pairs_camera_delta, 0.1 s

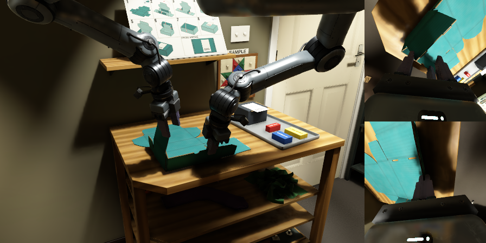R 102 100 958, -12 76 64, 37 64 -68, 2. L -38 21 917, 17 79 59, 49 -58 65, 55. Base. Camera 1308, -3 -93 -37

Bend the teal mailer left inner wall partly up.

R: position x=+0 y=+1 z=+0 rotation rx=-0.3 ry=+0.3 rz=-0.1 grip=-2 | L: position x=+16 y=+18 z=-15 rotation rx=+0.9 ry=-19.0 rz=-7.7 | base forward=+0 left=+0 turn_left=+0.0
